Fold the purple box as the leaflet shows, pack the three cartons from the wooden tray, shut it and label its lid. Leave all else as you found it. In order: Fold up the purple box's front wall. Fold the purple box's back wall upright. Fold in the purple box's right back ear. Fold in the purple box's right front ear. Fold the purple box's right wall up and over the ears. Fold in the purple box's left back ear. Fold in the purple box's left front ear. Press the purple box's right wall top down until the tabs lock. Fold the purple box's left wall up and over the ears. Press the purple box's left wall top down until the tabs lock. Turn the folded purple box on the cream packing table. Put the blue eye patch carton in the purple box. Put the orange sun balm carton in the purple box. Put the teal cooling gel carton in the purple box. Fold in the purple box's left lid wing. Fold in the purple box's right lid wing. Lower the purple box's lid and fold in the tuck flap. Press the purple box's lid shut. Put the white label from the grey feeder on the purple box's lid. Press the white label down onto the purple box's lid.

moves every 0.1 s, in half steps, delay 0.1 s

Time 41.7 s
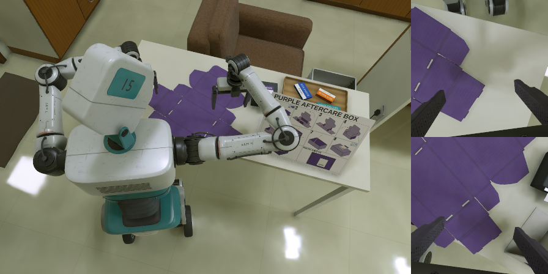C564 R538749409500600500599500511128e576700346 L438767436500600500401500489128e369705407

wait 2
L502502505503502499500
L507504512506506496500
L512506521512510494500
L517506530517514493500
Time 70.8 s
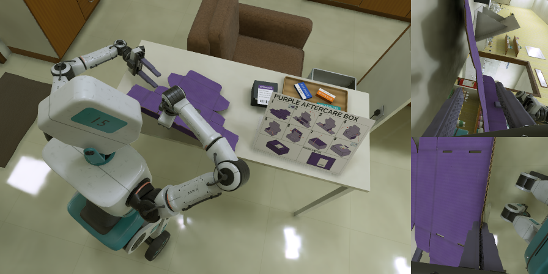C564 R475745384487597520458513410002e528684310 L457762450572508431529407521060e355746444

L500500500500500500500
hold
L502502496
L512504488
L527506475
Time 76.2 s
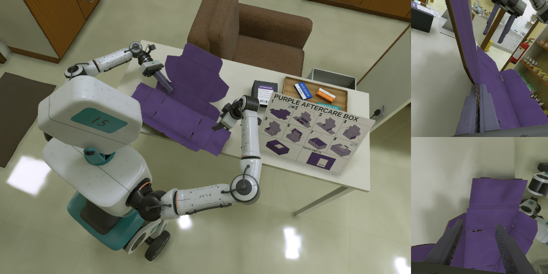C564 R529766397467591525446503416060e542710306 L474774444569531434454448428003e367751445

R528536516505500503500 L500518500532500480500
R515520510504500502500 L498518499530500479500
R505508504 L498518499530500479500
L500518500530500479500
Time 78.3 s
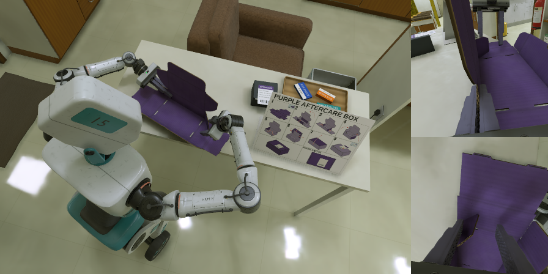C564 R511784400471588537446517418060e543713302 L473783444578537449445499416003e355755442

R440504533498506468500
R456500554501506474500e464444589
R478500560504504482500
R496498558505502489500
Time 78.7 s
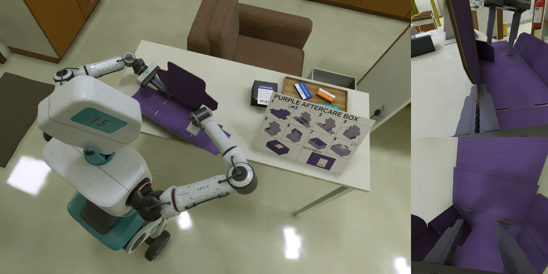C564 R499785408493592538448529420059e536702320 L473782444578537449446499416003e355755442

R502494541504500495500
R500488518502500501500
R494464486495500506500
R490442457486498511500
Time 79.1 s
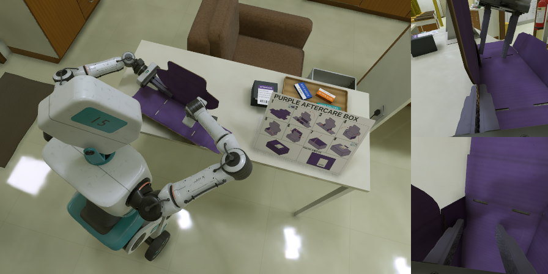C564 R499783414496592539448531420059e535701322 L473782444579536450447500415003e355755442

R493436437480498515500
R495440422477500516500
R494458411480500513500
R490482402484500510500e512498435
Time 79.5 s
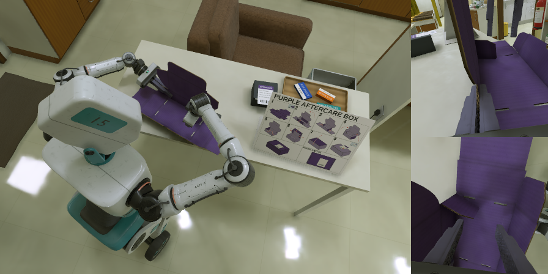C564 R498769400486596525446514417060e537699312 L473783444578537450446499416003e355755442

R488496396488500507500e511502427
R486502396488500506500
R485508397490500506500
R486516404491498505500
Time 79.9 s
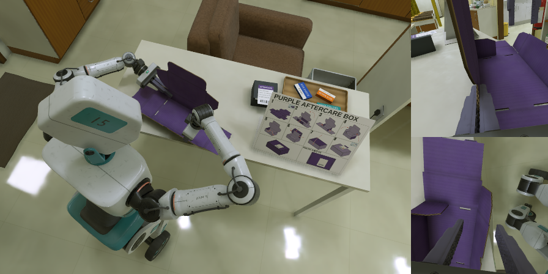C564 R495768378482597518446505416060e539702295 L473783444578537450446499416003e355755442

R490542429492498503500
R497566461495500502500
R513564500e507518503
R532548531497500501500
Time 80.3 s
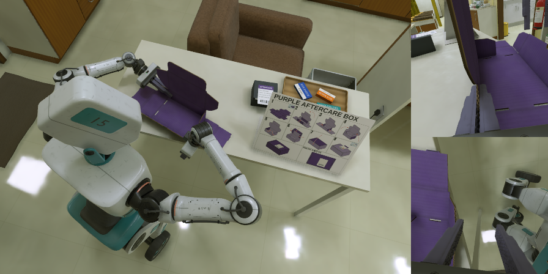C564 R494779365479597514446501416060e541708289 L473783444578537450446499416003e355755442

R537526558496500498500
R530512572496500494500
R503504577493500488500
R474500576490500484500e468456616
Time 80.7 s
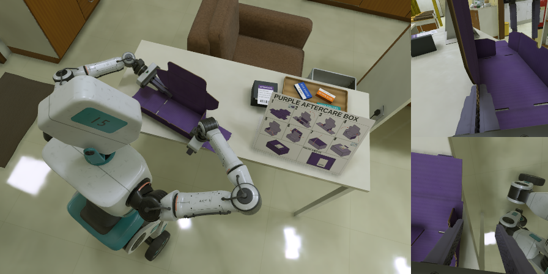C564 R500784378482598511446499416059e540705306 L473783444579537450447500415003e355755442

R449500564491500482500 L501500498
R438498550491500482500
R448498535492500485500
R466500524494500488500
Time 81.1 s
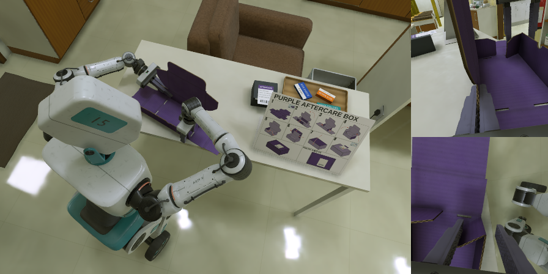C564 R489784391496600502446499416060e529697330 L473783444578537449446499416003e355755442

R485500513497500492500
R496500505
hold
hold
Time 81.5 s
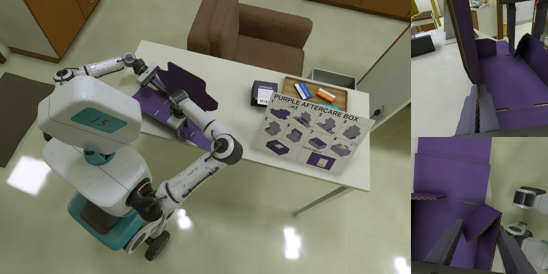C564 R486784394501600500446500416060e526696334 L473783444578537449446499416003e355755442

R500500500501500503460
R500500500499500502460
R500500500500500500460
hold
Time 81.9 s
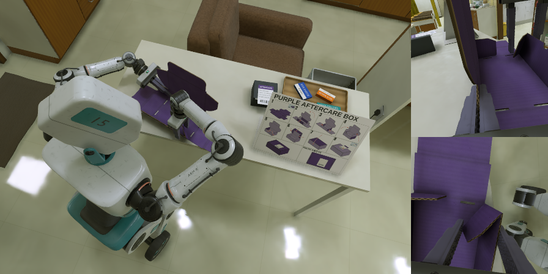C564 R486784394500600500446500416060e527696333 L473783444578537449446499416003e355755442

R501500498500500500460
R500500500500500500465
hold
hold
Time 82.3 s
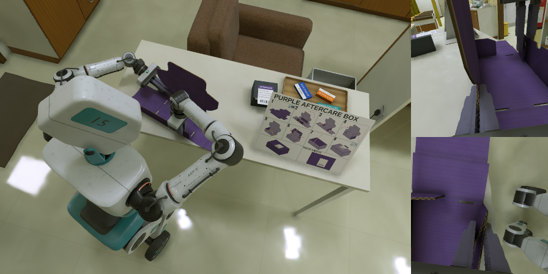C564 R486784394500600500446500416010e527696333 L473783444578537449446499416003e355755442

hold
hold
R501500498500498500540
R501500498500498500540
R498500499497500501540
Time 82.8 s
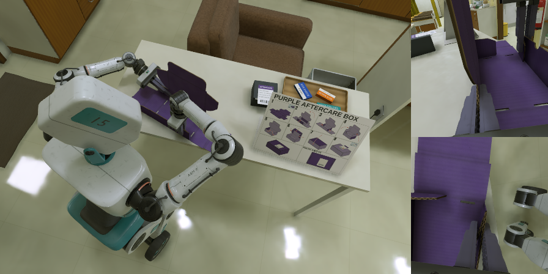C564 R487784394500600501446501416009e527696333 L473783444578537449446499416003e355755442

R498500499497500501540
R500500500500498500540
R500500500500498500540
R500500500500500500540
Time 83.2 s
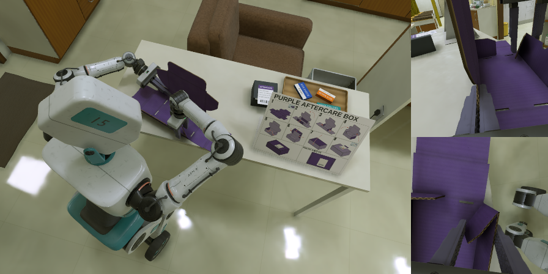C564 R486784393500600500446500416050e527696333 L473783444578537450446499416003e355755442

R499500502500500500540
R500500500500500500540
R500500500500500500528
hold
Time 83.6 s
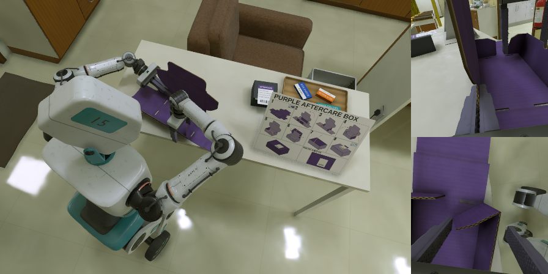C564 R486784394500600500446500416109e527696333 L473783444578537450446499416003e355755442

hold
R500488500501500503500
R503468499503500504500
R511448496504500506500
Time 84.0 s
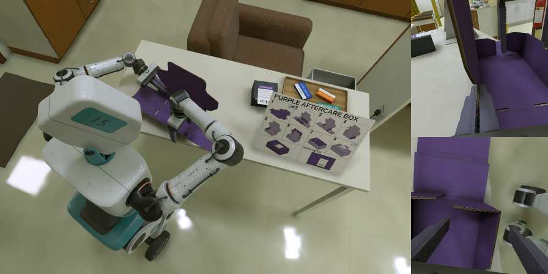C564 R487780394499600501446500416109e527695332 L473783444578537450446499416003e355755442

R524434492506500512500e520488445 L500498500499500497500
R545440484511500519500 L500498500498500495500
R569460473514500522500 L500496500498500495500
R585476468516500523500 L499496502496500494500
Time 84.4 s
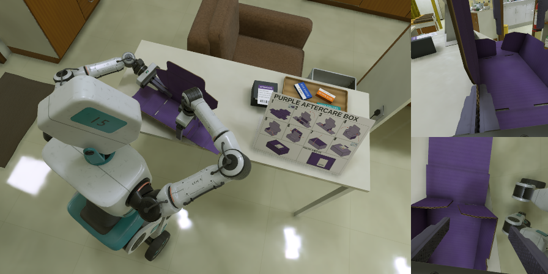C564 R496768390486599509446500416109e535697315 L473782444579534449446500416003e355756441

R588486465516500523500 L499494502497500492500
R588494460512500521500 L496494503495500491500
R587502458511500519500e515544418 L496494503494500490500
R588506456510500516500 L496492503494500488500
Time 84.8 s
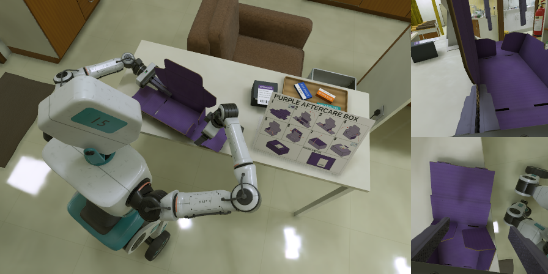C564 R516766381470593519446500416109e542709293 L473781445581528448446499416003e354758441

R587506453509500513500 L497492501494500488500
R582518455509500513500 L496494503494500490500
R567536463510500516500 L497494501495500491500
R542550478508500515500 L497496501497500492500
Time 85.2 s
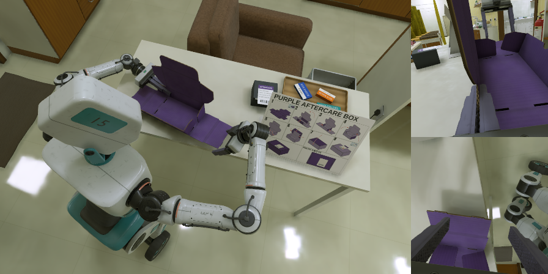C564 R534771372458587527446500416109e543719281 L472779445582521447446499416003e354760440

R511556496507500512500
R480540513507500508500 L500502500
R456512527e500494504 L503504499502500501500
R445482531505502494500 L504510497505500507500
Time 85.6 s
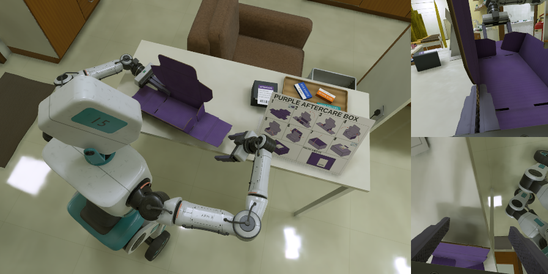C564 R531779374452582531446501416109e543722280 L472779445582521447446500416003e354760440

R445460527511500487500 L506514496509500513500
R443454521516500481500 L511512492509500513500
R445462518518502473500 L509510495508498511500
R443470517518502471500 L505510498507498508500e500484504
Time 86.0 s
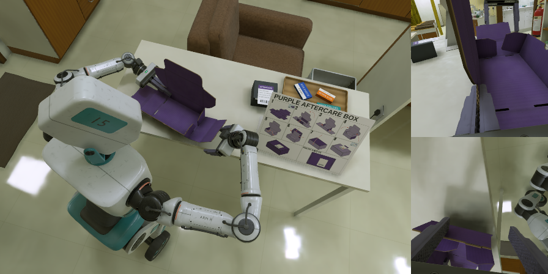C564 R519770379466585541446518418109e542720277 L473782444579532448445499416003e355757441

R442478519517502470500 L503506499506498505500e498484504
R442490523513504469500 L502504501
R440498527511508468500 L502504501502498501500
R440506531509510469500
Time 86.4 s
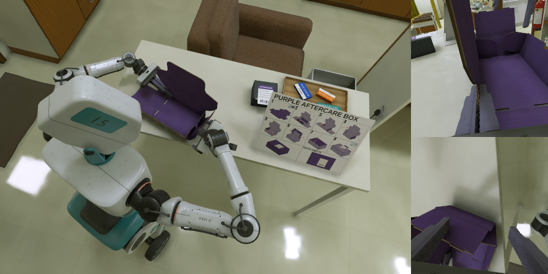C564 R506767384489586551450539423109e541714280 L473783444578536449446500416003e355755442

R444510537504510469500
R459512544500510473500
R479510552497510483500e476444604
R497508552495508491500
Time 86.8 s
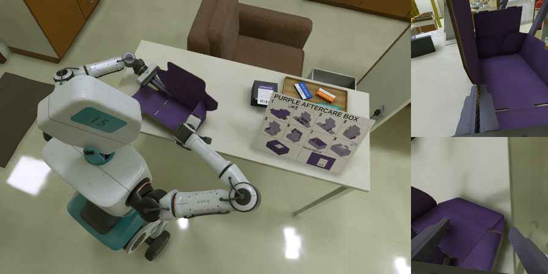C564 R497770393511585551453550427110e538700303 L473783444578536449446500416003e355755442

R506506552493504497500
R501512549487502498500
R484522541479504501500 L501500498
R476532531471506504500
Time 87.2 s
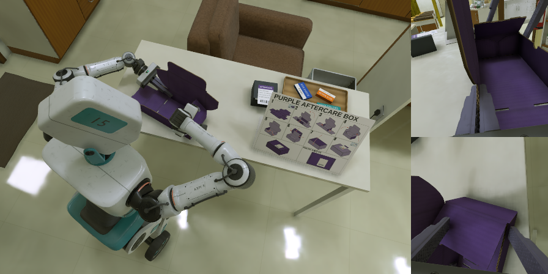C564 R496772403515590541451543424109e533696319 L473783445579537451447500415003e354754442

R482538523468506507500
R492542512467502508500
R503544499468496511500
R510544485470482512500
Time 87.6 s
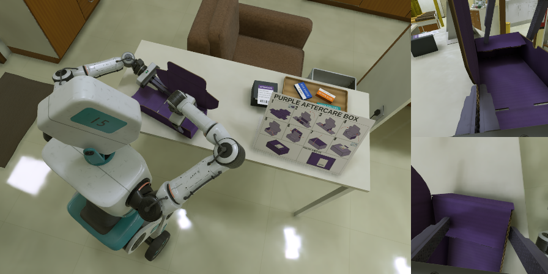C564 R493780406511598517449521417110e529699334 L473783445579536451447500415003e354754442

R517532470475464510500
R518520462480450508500
R516512461484444506500
R517510468488440503500e515514483
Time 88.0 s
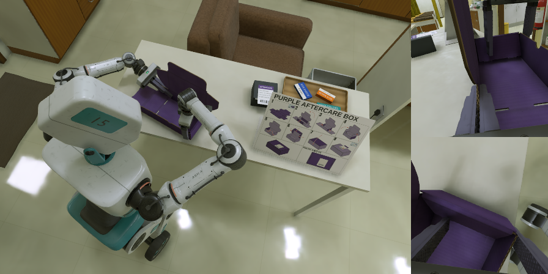C564 R497785399502600504481504402110e533705332 L474783444579536450446500416003e355755442

R520508476492438503500e512512484
R526508484495438502500e511512486
R527508491496438500500e511516490
R527508500498438499500e510518494
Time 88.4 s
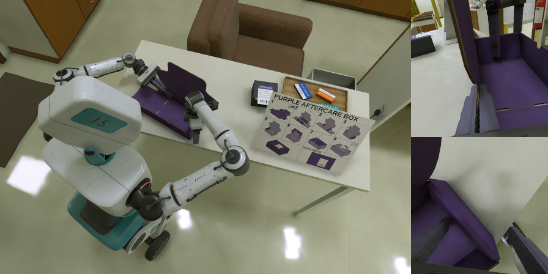C564 R502786395500600500529500404110e535708328 L473783444578536449446500416003e355755442

R528510507500438500500e506514496
R528510511498438499500e504514502
R526510515499438497500
R522508515501444498500
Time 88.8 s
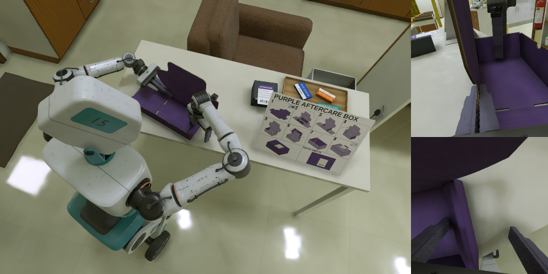C564 R508788397500600500570500429110e537712328 L473783444578536450446500416003e355755442

R519506511500456500500
R513504506498474499500
R505502503499490497500
hold
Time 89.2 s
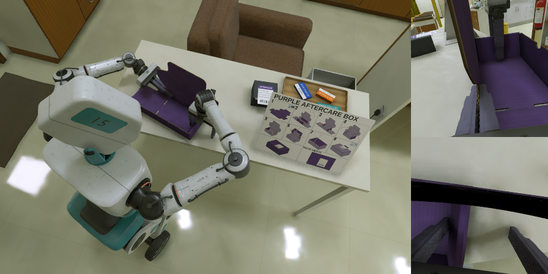C564 R510789399500600500584500446110e537714329 L473783444578536450446499416003e355755442

hold
R494500504500500500460
R489500508500500500460
R486502511500500500460
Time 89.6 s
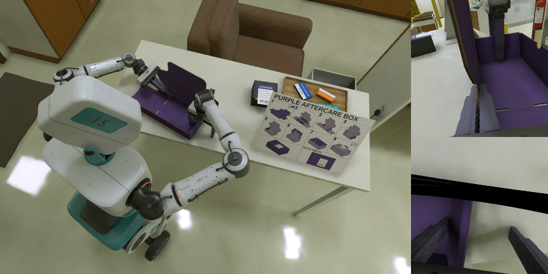C564 R509789400500600500584500446109e536714330 L473783444578536450446500416003e355755442

R483502512
R484500510500500500460
R485498508500500500460
R494498504498500499460 L499500502502500501500
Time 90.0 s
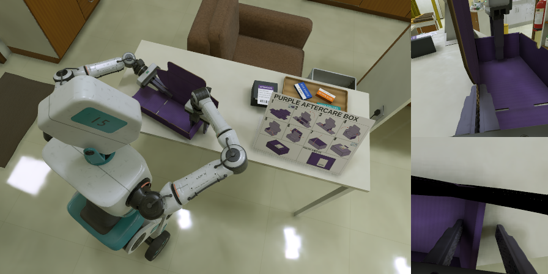C564 R505789403499600501584501446041e535714333 L474783443579535449446500416003e355755442

R504498497498500499460
hold
hold
R500496500
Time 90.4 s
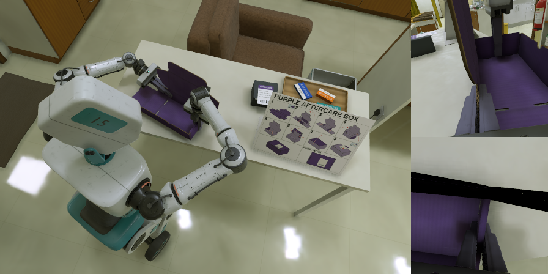C564 R505789403500600500584500446009e535714334 L474782444578536449446499416003e355755442

hold
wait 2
L499502502502500501540
L499502502502500501540
L499502502502500501540
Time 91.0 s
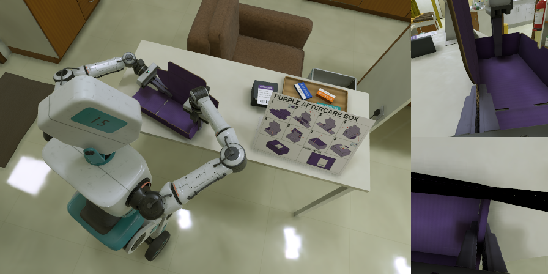C564 R505789403500600500584500446008e534713334 L474783444578536449446499416004e355755442

L497502501502500501540
L500500500503500499534
hold
L501500498500500500500
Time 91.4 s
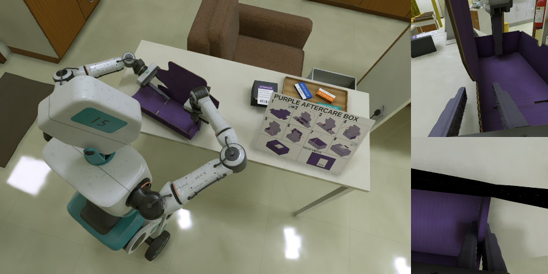C564 R505788402500600500584500446008e535713334 L474783444579536450446501416060e355755442

hold
L490500502504500506500
L474500508513500515500
L455500511522500528500
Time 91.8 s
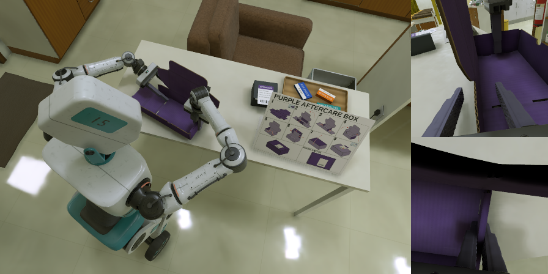C564 R505788403500600500584500446008e535713334 L471783445577543452446501416060e353752442

L437502516532500540500
L430500513536498544500
L435502502535498542500
L451504483533498534500
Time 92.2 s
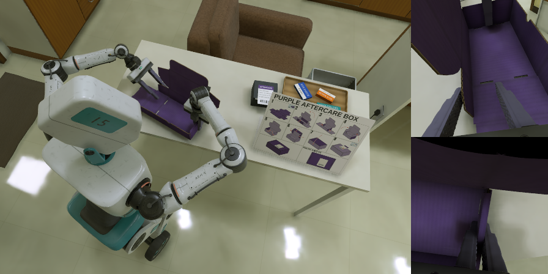C564 R505788402500600500584500446008e534713334 L457783447559574468446506416060e347739443

L468504460533496525500
L490506442531496519500
L511506432529496518500
L531506440529496518500e571466519
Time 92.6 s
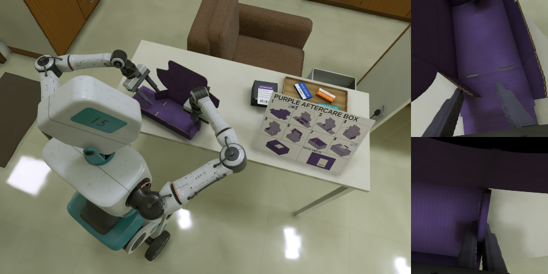C564 R505788402500600499585499448009e534713334 L454784436546588490448518417060e348733443

L548504452528496516500e600466519
L558500472525494512500
L563500493520496505500
L559502511515498501500
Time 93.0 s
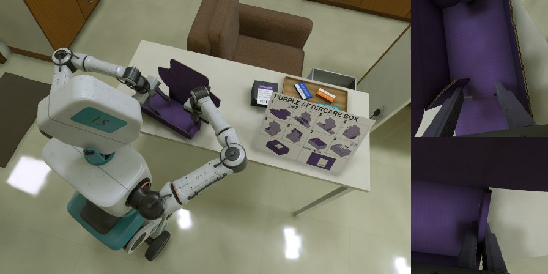C564 R505788402500600500584500446009e535713334 L466785429537592510448529419060e370727447

R497500501500500500500 L549500522511500496500
L532492517504500497500
L507482503497500501500
L483464485491500505500
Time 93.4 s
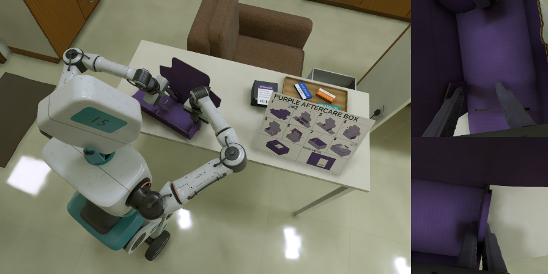C564 R505788403500600500584500446008e534713334 L473783432537592513449532420060e376726446

L460444472482500509500
L445436467479500512500
L433442468478500514500
L424460463480502513500
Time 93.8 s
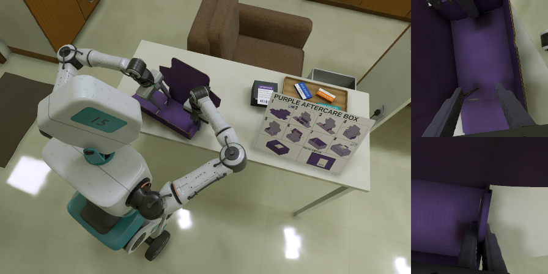C564 R505788403500600500584500446008e534713334 L461770426529596500447516417060e371721446

L416482457486500511500e444488495
L411498455489500508500
L410502452489500508500
L417514455489500508500
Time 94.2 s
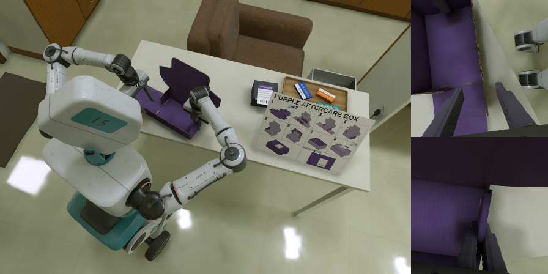C564 R505788403500600500584500446008e534713334 L443768416524597491446505416060e357720444

L432534462491500505500
L455552478494500504500
L482566500
L508560524
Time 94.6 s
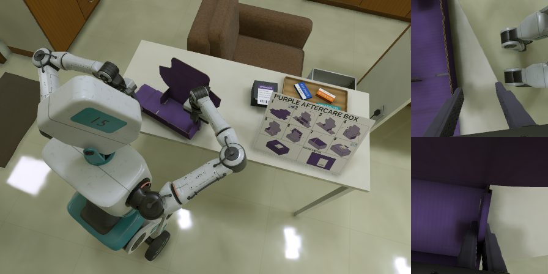C564 R505788403500600500584500446008e534713334 L433779411521597487446500416060e348726443

L528536547502500505500
L551514547505500509500
L570504529508500511500e594482517
L576502503511500514500
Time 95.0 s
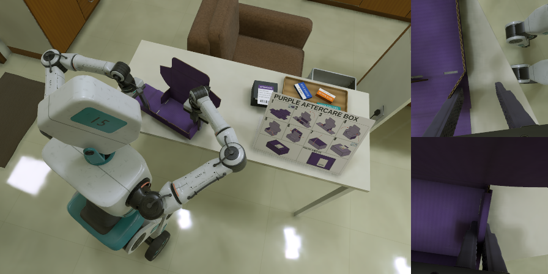C564 R505788403501600499583499445009e534713334 L443784420515598489446499416059e360726446

L573500478513500515500
L558498457510500511500
L533498445507500508500
L512498443505500504500
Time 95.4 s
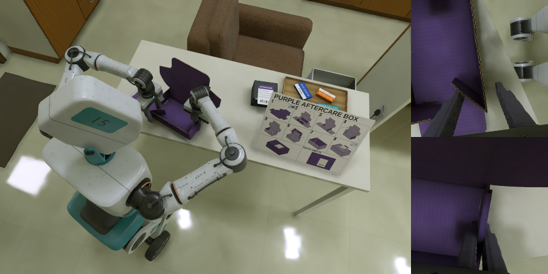C564 R505788402500600499584500446008e534713334 L455784412505600497446500416060e383722445

L499496451
L498488472497500496500
L504476502495502493500
L503458526490502489500
